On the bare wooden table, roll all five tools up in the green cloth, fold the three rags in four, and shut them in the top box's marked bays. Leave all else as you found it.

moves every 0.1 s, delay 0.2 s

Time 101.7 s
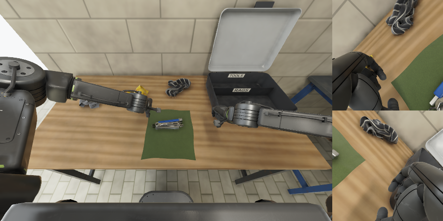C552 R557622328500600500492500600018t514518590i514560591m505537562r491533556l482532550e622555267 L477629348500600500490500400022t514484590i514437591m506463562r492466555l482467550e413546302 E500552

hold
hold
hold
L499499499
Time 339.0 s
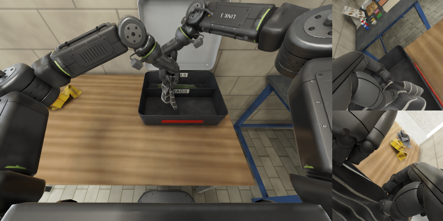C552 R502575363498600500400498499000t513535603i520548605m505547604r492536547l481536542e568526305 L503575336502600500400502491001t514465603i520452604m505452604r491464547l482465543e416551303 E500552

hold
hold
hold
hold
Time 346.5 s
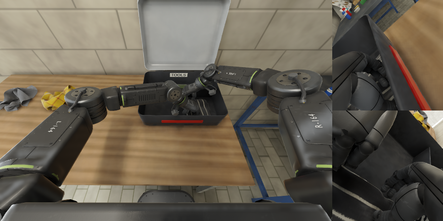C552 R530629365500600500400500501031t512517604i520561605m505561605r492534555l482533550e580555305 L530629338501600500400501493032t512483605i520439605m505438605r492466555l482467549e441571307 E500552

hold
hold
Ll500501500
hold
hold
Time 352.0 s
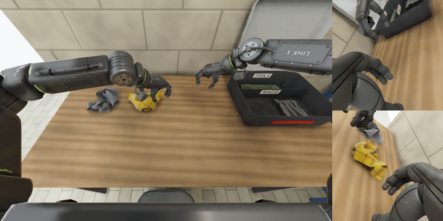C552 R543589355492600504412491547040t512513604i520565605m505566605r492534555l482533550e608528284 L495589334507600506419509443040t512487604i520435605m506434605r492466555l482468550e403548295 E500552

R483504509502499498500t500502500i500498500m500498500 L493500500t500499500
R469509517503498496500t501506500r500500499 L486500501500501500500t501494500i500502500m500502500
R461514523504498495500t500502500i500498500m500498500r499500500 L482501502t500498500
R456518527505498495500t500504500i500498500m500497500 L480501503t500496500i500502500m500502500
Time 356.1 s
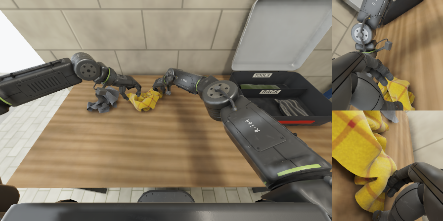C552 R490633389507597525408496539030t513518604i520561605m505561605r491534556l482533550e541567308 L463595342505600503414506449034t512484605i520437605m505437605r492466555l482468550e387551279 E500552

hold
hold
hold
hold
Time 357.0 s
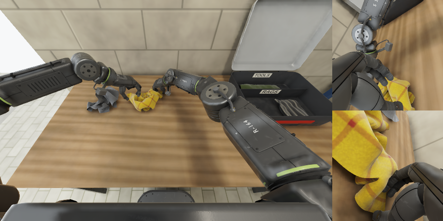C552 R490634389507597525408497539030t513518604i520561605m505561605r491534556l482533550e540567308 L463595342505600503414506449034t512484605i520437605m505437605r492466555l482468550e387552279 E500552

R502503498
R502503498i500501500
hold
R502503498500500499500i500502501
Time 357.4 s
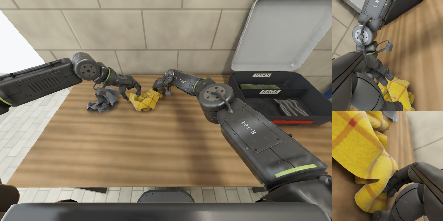C552 R490634390507597525408496539030t513518604i520560605m505561605r491534556l482533550e538569307 L463595342505600503414506449034t512484605i520437605m505437605r492466555l482468550e387552280 E500552

L501500500
hold
hold
Rt500502500i501500500m500498500
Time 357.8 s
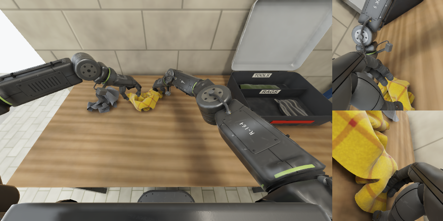C552 R490634390507597525408496539030t512518604i520560605m505561605r491534556l482533550e537569307 L463595343505600503414506449034t512484605i520437605m505437605r492466555l482468550e387552280 E500552

Rt500504500i500499500r500500499
R502502498t500502500r501500500
Rt500504499i500498500m500499500
Rt501509498i500496500m500496499r500500498l501500498
Rt501515496i500492499m500493498
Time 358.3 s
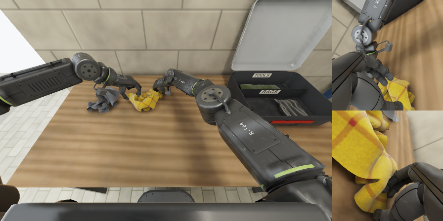C552 R490634390507597525408496539026t512520604i520559605m505559605r492534555l482533550e537570307 L463596343505600503414506449034t512484605i520437605m505437605r492466555l482468550e387552280 E500552

Rt502517495i499490498m500491497r500500497
R502501496t501514496i499491498m500493498r500500498l500500498
R502501496t500505498r500500498
Rt498486505i501505502m500505503r500500503l500500502
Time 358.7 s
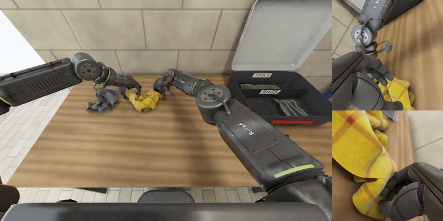C552 R490634390507597525408497539002t514536600i519551603m505551603r492534553l482533548e537570307 L463596342505600503414506449034t512484605i520437605m505437605r492466555l482468550e387552280 E500552

Rt499491504i501504502m500503502r500500503
R502501497t499491504m500502502
Rt500500501i501504501
Rt501507498i500500501m500497499r500500499l500500499
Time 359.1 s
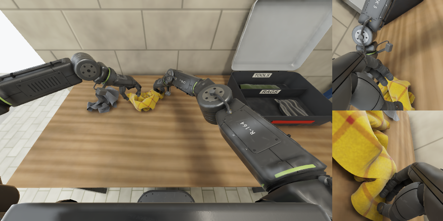C552 R490634390507597525408497539009t513530603i519550604m505553604r492534555l482533549e538569307 L463595342505600503414506449034t512484605i520437605m505437605r492466555l482468550e387552280 E500552

Rt502513495i500497499m500493497r500500497l500500498
Rt502517493i500494499m499492497
Rr500500498l501500498
Rm500496499r500500498l501501498
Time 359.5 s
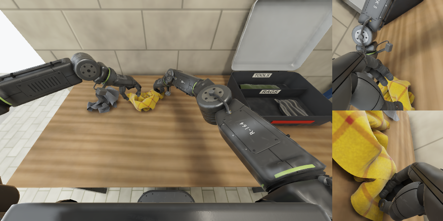C552 R490634390507597525408497539000t514538601i519548603m505548603r492534553l482533548e537569307 L463596342505600503414506449034t512484605i520437605m505437605r492466555l482468550e387552280 E500552

R501499498t499490505i501501502m501502503r500500503l500500503
Rt499493503i500502501m501503502l500500503
Rt500503499i499498499m500498499r499500501l500500501
R502500497t502516493i499493497m499492496r500500497l500500498
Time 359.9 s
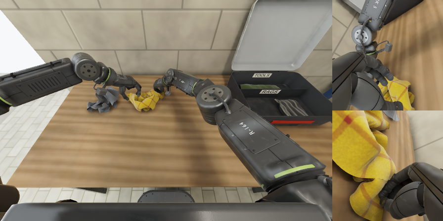C552 R490634390507597525408497539000t513537602i520547604m505546604r492534553l482533548e537569307 L463595342505600503414506449034t512484605i520437605m505437605r492466555l482468550e387552280 E500552

Rt502516493r500500497
Rt502512494
R502497496500500501500t501505498i499497500m500498500r500500501
R502494496500501502500t500494502i500502501m501504502r500500502l500500501
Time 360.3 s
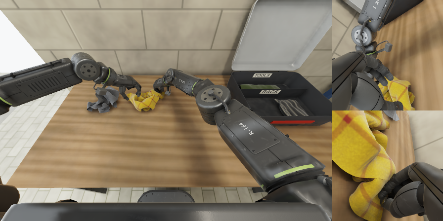C552 R490634390507597525408497539000t513541601i520546604m505544603r492534552l482533547e537569307 L463596342505600503414506449034t512484605i520437605m505437605r492466555l482468550e387552280 E500552

R503493496499501503500t499486503i500506501m501509502r500501503l500500502
R504492496499501503500t499488503i500504501m501506502r500500502
R503493496499501503500t499488502i500507501m500507501r500500502
R503493497t500495500i500503500m500503500l500500501e509500501
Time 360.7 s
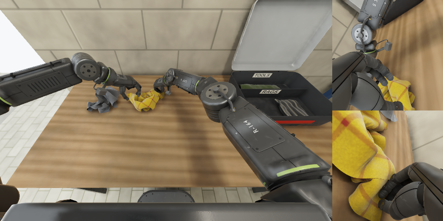C552 R490633389506597524408495540005t513532604i520550605m505550605r492534554l482533549e540567308 L463596342505600503414506449034t512484605i520437605m505437605r492466555l482468550e387552279 E500552

R502496496499502503500t500494500i500506500m500506500
Rt500498500i500501500m500501500
R502498496499502503500t500494500i500506500m500506500
R502498496500502502500t500497500i500502500m500502500
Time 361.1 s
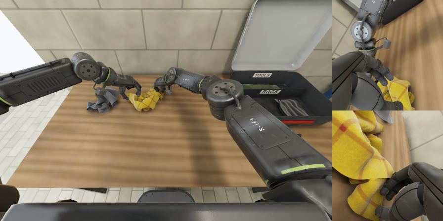C552 R491631389503597523409493542019t512524604i520555605m506555605r492534555l482533550e544566309 L463595342505600503414506449034t512484605i520437605m505437605r492466555l482468550e387551279 E500552

R502498496500502502500t500494500i500506500m500506500
R502499496500502501500
R501501496m500504500
R501502497
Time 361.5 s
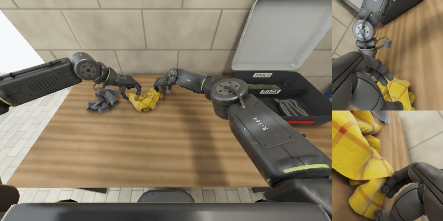C552 R491631388502597523410491544029t512519604i520560605m506560605r492534556l482533550e546565309 L463595342505600503414506449034t512484605i520437605m505437605r492466555l482468550e387551279 E500552

R500504498i500501500
R500505498
R500504498
hold
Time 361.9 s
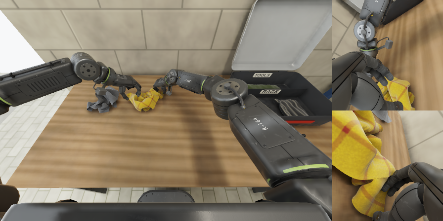C552 R491632388502597523411491544033t512517605i520562605m506563605r492534556l482533550e547566309 L463595342505600503414506449034t512484605i520437605m505437605r492466555l482468550e387551279 E500552

hold
R502499498
hold
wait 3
R501499498
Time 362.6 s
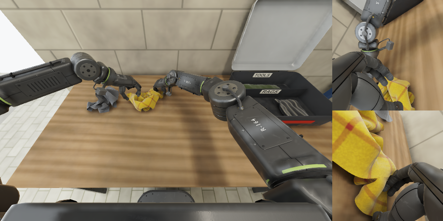C552 R491633388502597523411491544034t512517605i520563605m506563605r492534556l482533550e546567309 L463595342505600503414506449034t512484605i520437605m505437605r492466555l482468550e387551279 E500552

R501500498
R501502498
R501503498
R501504498
Rt501499500
hold
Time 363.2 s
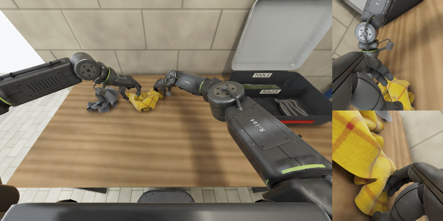C552 R491634389502597523411491544034t512517604i520563605m506563605r492534556l482533550e545568309 L463595342505600503414506449034t512484605i520437605m505437605r492466555l482468550e387551280 E500552

R501503499
hold
hold
hold
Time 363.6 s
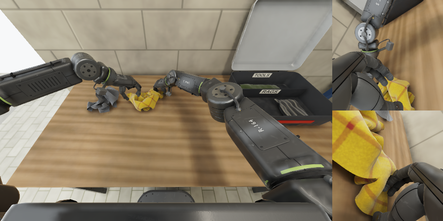C552 R491634389502597522411492544034t512516604i520563605m506563605r492534556l482533550e544568309 L463595343505600503414506449034t512484605i520437605m505437605r492466555l482468550e387552280 E500552

Rt501499501
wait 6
R501503498499500499500t502499500
R501503498498501497500
hold
Rt501499500m500499500
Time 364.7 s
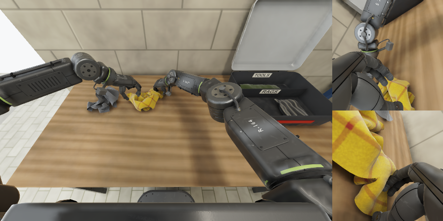C552 R491634389503597522411492545034t513516605i520563605m506563605r492534556l482533550e543568309 L463595343505600503414506449034t512484605i520437605m505437605r492466555l482468550e387552280 E500552

Rt501505499i500497499m500497499r500500499
Rt501511498i500494499m500494498r500500498l501500498
Rt501516497i499493499m499493498r500500497
R500502498i499494499
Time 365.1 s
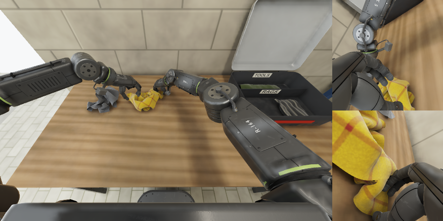C552 R491634389505598521411495545033t513517604i520562605m506562605r492534555l482533550e541568308 L463595342505600503414506449034t512484605i520437605m505437605r492466555l482468550e387552280 E500552

Rt500505499i500496500m500497500r500500498l500500498
R501503497t500499501r500500498
Rt500496502i501499501m500500501r500500498l500500498
Rt500496502r500500498
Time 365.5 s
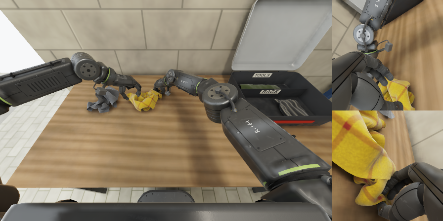C552 R491634389505598521411495545012t513531602i519556604m505555603r492534553l483533548e541569308 L463595342505600503414506449034t512484605i520437605m505437605r492466555l482468550e387551280 E500552

R502503497m500500501r499501499l500501499
Rt500497501l500501500
Rt500496500i500501500m500501500r500500501l500500501
Rt499495501r500500502l500500502
R502503497500499500500t499494501m500502500l500500503
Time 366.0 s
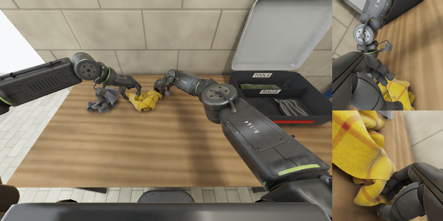C552 R491634389505598521411494546015t513528603i519555605m505555605r491534550l482534545e541569308 L463595342505600503414506449034t512484605i520437605m505437605r492466555l482468550e387552280 E500552

Rt500497502i501500501m500500501r500500504l500499504
R502503497501499501500t500501500m500499500l501499502
Rt501507499i500498500m500495499r500500501l501500499
R502503497501500502500t501514495i499493498m500491497r500500498
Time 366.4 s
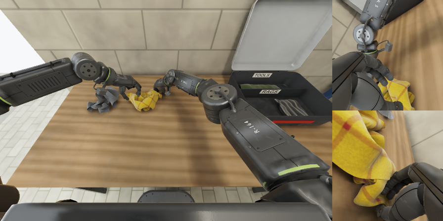C552 R491634389504598521411494545016t513527603i519555605m505556605r492534553l482533549e541569308 L463595343505600503414506449034t512484605i520437605m505437605r492466555l482468550e387552280 E500552

Rt502516494i499491497m500491497
R502503498501500502500t501512495i500491498r500500498l500500498
R502502498501499502500m500496499r500500498
R502502497501499502500t501509497r500500498l500500498
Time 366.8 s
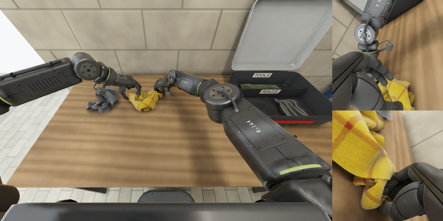C552 R491634389503598522411492545001t513537601i519552604m505549603r492534553l482533548e543569308 L463595343505600503414506449034t512484605i520437605m505437605r492466555l482468550e387552280 E500552

R502503497501499502500t501510496i499493498m500495498r500500498l500500498
R502503497501499502500m500494498r500500498
R501503497501499502500t501511496i499492498r500500498l500501498
R501503497501499502500r500501498
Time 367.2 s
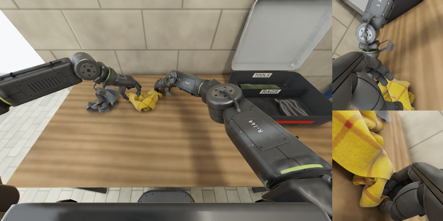C552 R491634389500597523411489544000t513537601i520551604m505549603r492534551l482533546e544569308 L463595342505600503414506449034t512484605i520437605m505437605r492466555l482468550e387552280 E500552

Rm499493497
Rt501512495i498492498m499492497r500501499l500501499
R501504498
Ri499491497r499501499
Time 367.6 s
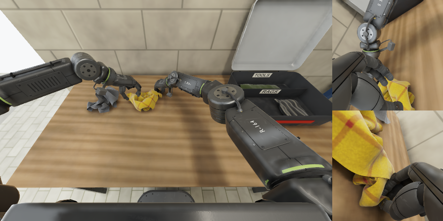C552 R490634389497597525411487543000t513537602i520550604m506549604r492534548l482534544e545570308 L463595342505600503414506449034t512484605i520437605m505437605r492466555l482468550e387552280 E500552

Rt502513494i499491497m500492496
hold
R502503497r500501499
hold
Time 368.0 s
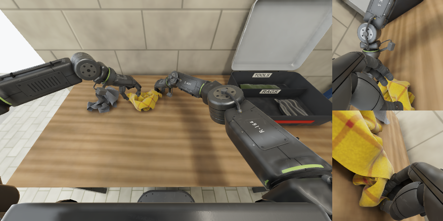C552 R490634390497597525411486543000t513537602i520549605m505549605r491535547l482535543e545570308 L463595343505600503414506449034t512484605i520437605m505437605r492466555l482468550e387552280 E500552

hold
hold
hold
R504500497499500499500
